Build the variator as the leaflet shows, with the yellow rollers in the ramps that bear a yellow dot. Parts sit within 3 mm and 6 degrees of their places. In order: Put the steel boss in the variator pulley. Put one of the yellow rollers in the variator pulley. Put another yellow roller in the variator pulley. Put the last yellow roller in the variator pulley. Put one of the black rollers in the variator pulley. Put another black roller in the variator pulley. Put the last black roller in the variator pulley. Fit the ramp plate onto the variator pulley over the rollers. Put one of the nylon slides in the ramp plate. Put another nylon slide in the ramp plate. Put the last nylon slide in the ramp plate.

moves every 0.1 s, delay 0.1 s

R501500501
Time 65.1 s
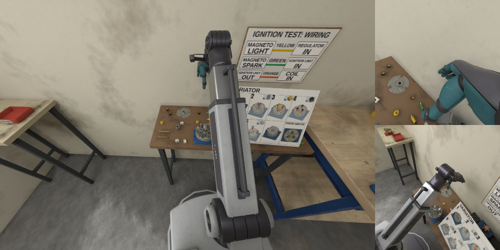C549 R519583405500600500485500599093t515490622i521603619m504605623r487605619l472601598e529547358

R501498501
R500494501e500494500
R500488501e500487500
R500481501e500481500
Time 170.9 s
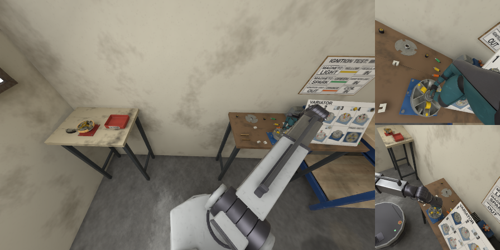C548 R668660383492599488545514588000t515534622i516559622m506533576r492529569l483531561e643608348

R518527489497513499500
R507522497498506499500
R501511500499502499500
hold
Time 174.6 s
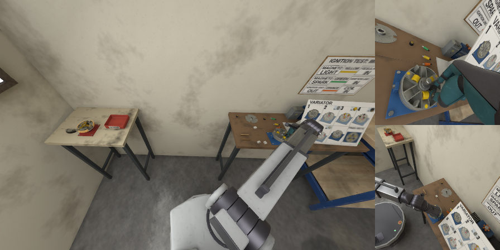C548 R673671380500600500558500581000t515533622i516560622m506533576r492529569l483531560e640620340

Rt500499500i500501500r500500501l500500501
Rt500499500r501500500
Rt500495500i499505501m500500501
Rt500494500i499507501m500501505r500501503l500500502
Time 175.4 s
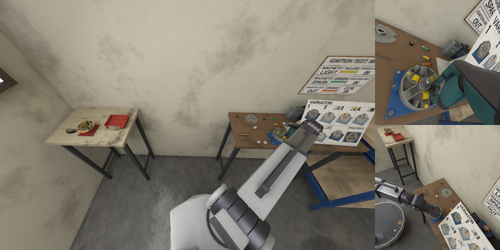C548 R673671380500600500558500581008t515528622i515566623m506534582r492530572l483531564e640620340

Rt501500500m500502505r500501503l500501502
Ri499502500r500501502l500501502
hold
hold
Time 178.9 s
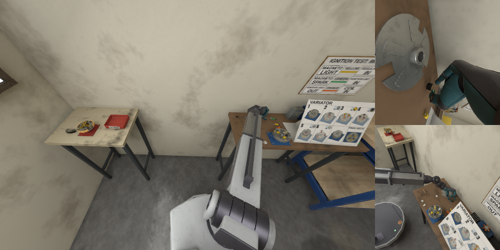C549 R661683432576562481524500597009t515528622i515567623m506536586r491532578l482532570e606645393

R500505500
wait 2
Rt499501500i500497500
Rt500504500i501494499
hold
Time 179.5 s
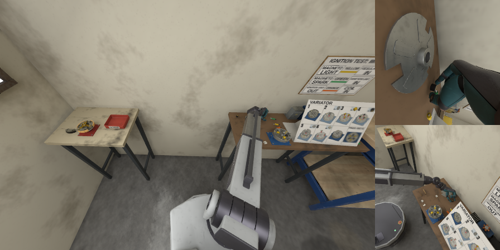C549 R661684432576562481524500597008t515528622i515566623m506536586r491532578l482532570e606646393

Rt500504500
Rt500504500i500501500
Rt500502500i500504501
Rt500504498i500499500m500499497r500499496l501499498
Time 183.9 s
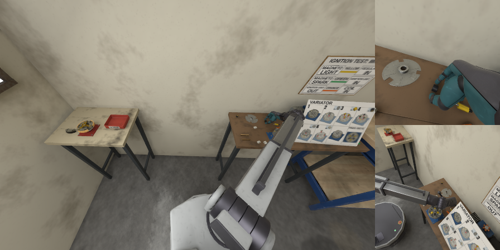C548 R660684425466594508523500597010t515526622i516568623m507535584r491531577l482531568e656636376

R499500500499506499500m500501502r500500501
R499499500499518499500r500500499
R499497499499528499500r500499500
R499497499498535498500r500500499
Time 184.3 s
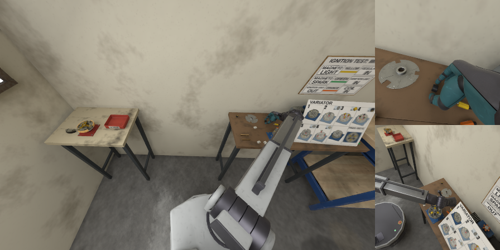C549 R660684425468594513540501592011t515526622i515569623m507536587r491531578l482532570e648635374

R498497499497539498500
R497498500498540498500r500501500
R497498500498540498500r500500501
R497499500497540498500r500499500
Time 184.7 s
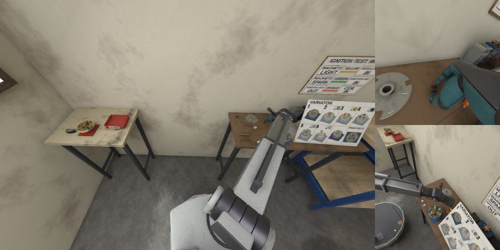C548 R660683424479595523579503561012t515526622i515569623m507536587r491532578l482532570e635633375

R497500501497540497500
R497501501497540497500r500500499
R498501501498535497500
R498500501498529498500
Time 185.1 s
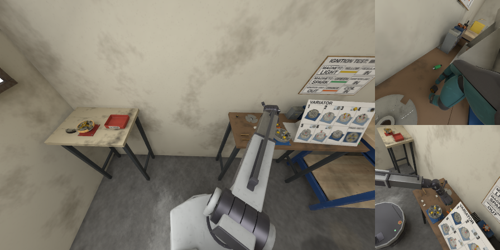C548 R660683424498596527600502501012t515526622i515569623m507536587r491531578l482533570e618633388

R499501501498520499500
hold
hold
hold
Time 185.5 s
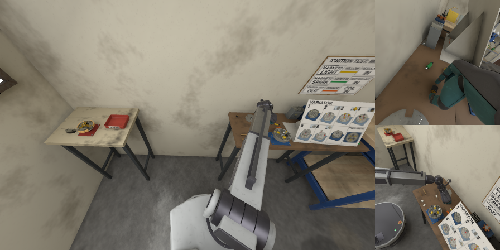C549 R660684424505597525598500478012t515526622i515569623m507536587r491531578l482533570e616633393

Rt500502500i500502501
Rt500506500i500499500
Ri501495500
Rt500505500i501491499
Rt500505500i501491499
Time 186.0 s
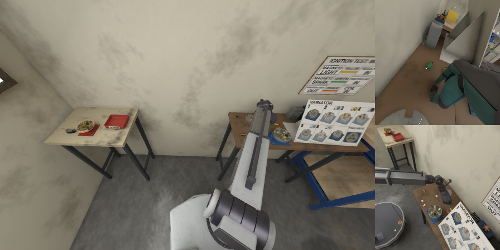C549 R660684424505597525598500478005t515531622i515567623m507536587r491531578l482533570e616633393

Rt500504500i500497500
Rt500504500i500499500
Rt500501499i500499500
Rt501505498i501494499m500499497r500499497l501499499
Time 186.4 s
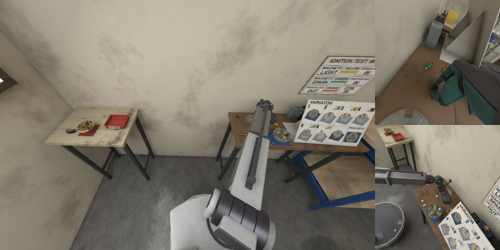C549 R660684424505597525598500478000t515534622i516562622m507536587r491531578l482533570e616633393

Rm500498496r500499496l501499496
Rt501506498i501494499m500498496r500499496l502499496
Rm500498496r500499496l502499496
Rm500498496r500499496l501500496
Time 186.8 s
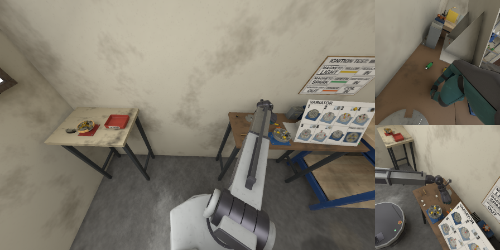C549 R660684424505597525598500478000t515535622i516560622m507534583r492530575l483531566e616633393

Rt500506498m500499496r500499496l501500497
Rr500499496l501500498
R499498500
R500489497t501506498m500500497r500500496l500500499
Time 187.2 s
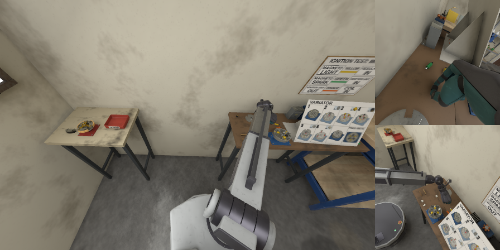C549 R660683424505597525598500478000t515535622i516560622m507533579r492529571l483531562e616633393

R502479491500499501500
R505472479500497503500
R508468467500494504500
R510471457501493505500
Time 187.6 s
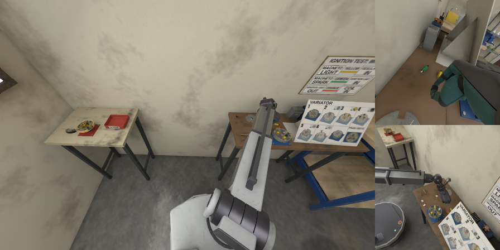C549 R661674417502597525598503481000t515535622i516560622m507533576r492529569l483531561e619623383

R511476453501492506500
R511484452501491507500
R511492454501491507500
R508504467500493505500
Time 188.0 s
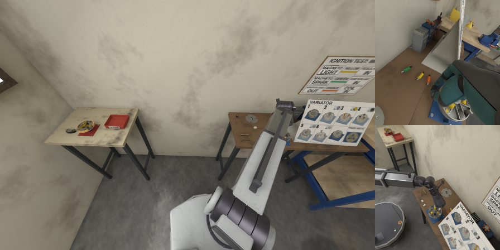C548 R665665400491596527599511492000t515535622i516560622m507533576r492529568l483531561e625616366

R505513483500496503500
R502511494500498502500
hold
R499500501499500500500
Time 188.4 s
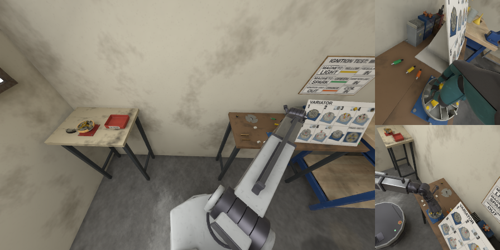C548 R668668390484595527599517499000t515535622i516560622m507533576r492529568l483531561e630617356

hold
hold
hold
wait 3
R500503501501500502500
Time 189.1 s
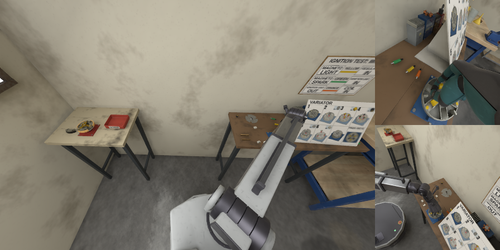C548 R668668390484595526599517499000t515535622i516560622m507533576r492529568l483531561e630617356

R500505501501499504500
R500505501
R500503501
hold
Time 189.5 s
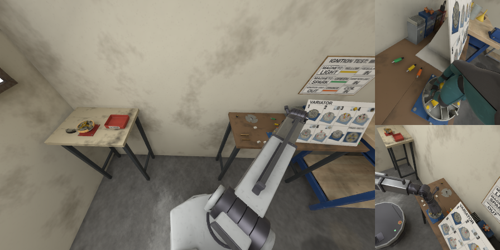C548 R668670390480594527598520500000t515535622i516560622m507533576r492529568l483531561e632618356

R500500500
R501500500
R501500501500500499500
R498501501499500494500
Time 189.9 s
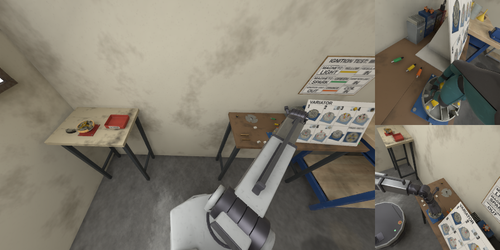C548 R668670390480594527598520500000t515535622i516560622m507533576r492529568l483531561e632618356

R496502501499500488500
R495502501500500488500
R496502501500500491500
R498501501500500495500
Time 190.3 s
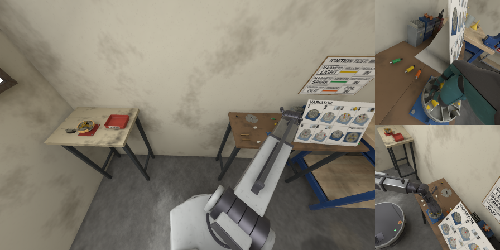C548 R668671390493596526600507500000t515535622i516560622m507533576r492529568l483531561e626621355

hold
hold
Rt501505499i500496499
Rt500502500i500499500r500500499
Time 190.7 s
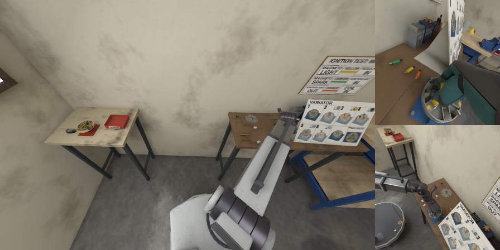C548 R667671390497596526600503500000t515535622i516560622m507533576r492529568l483531561e624622355

Rt500499500i500501500r500500501
Rr499500500
Rt500499499i500501500r500500499
Ri500501500r500500499
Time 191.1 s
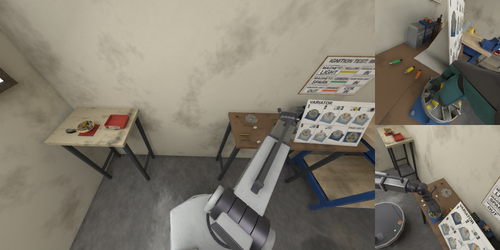C548 R667671390497596526600503500000t515533622i516561622m507533576r492529569l483531561e624622355

Rt500497500i499503501
Rt500494500i499506501m500501503r500500503l500500502
Rm500502507r500500504l499501504
Rt500497500m500501503r500500505l499502505
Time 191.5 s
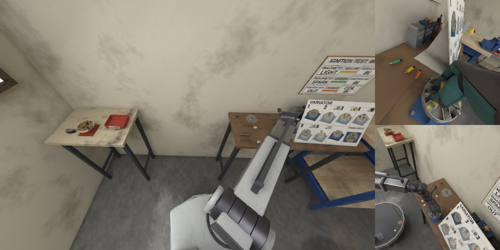C548 R667671390497596526600503500002t515531622i516564622m507533576r492529569l483531561e624622355

Rm500501503r500500504
Rm500502505r499502505l500501505
Rm500501505
Rm499502505l501500503
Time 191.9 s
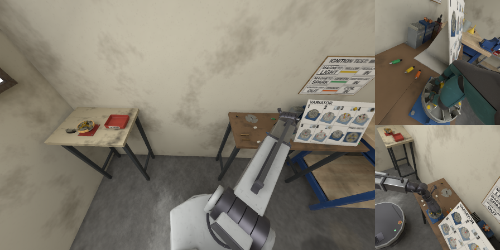C548 R667671390497596526600503500008t515528622i515567623m507535582r492530575l481533567e624622355

Rl501500502
Rm500501501
Rl500500501
R499498502500499500500l500500501
R495486505501496501500
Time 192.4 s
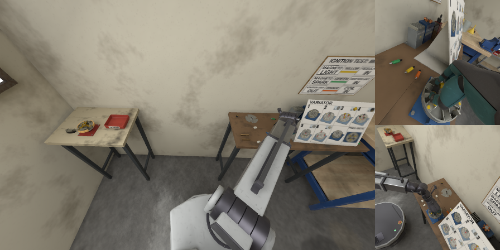C548 R667671390497596526600503501009t515528622i515567623m506536586r491532578l482532570e624622355

R489475511502491502500
R475476523504481504500
R463485536507471505500
R457496542508467506500
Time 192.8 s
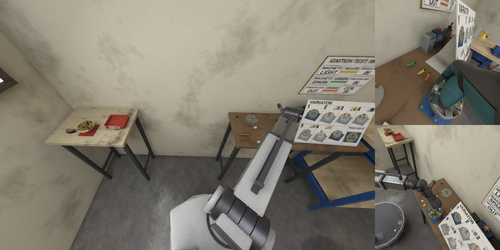C548 R657662399484594529596507528009t515528622i515567623m507536586r491532578l482532570e622615356

R456504544509467507500
R455511544509467507500
R455514544509467507500
R455518544508468507500
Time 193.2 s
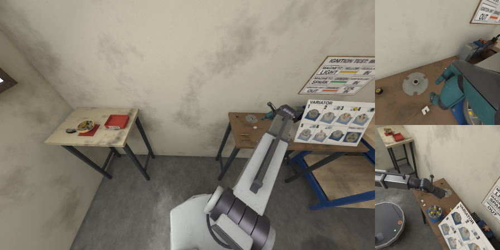C548 R637666418462589526571509570009t515528622i515567623m507536586r491532578l482532570e622620364

R456519544508468507500
R456521543509467507500
R460521540509467507500
R470519531507473506500
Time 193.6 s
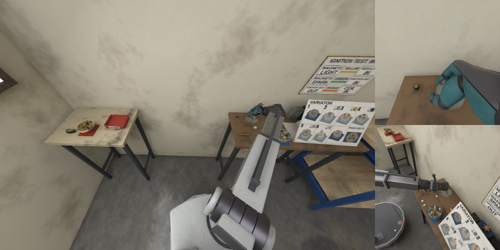C548 R618674435444582513529504596009t515528622i515567623m507536586r491532578l482532570e625631381

R482515520505480505500
R491509509503489503500
hold
hold
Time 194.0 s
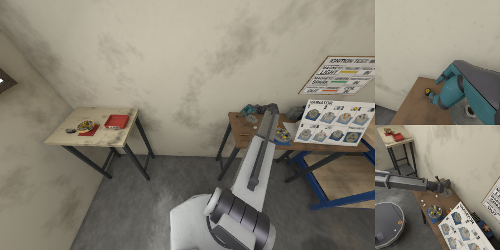C549 R613678440439579506510500599009t515528622i515567623m507536586r491532578l482532570e628637389

R500500500500500501500
hold
hold
hold
R493508502
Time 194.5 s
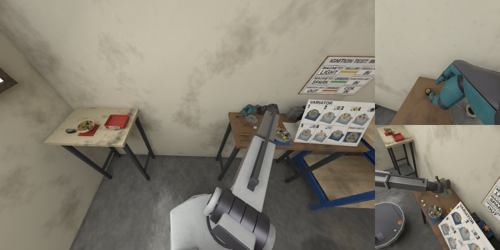C549 R613678440438578506510500599009t515528622i515567623m507536586r491532578l482532570e629637389

R486515502
R485516502
R489512501
R494507501
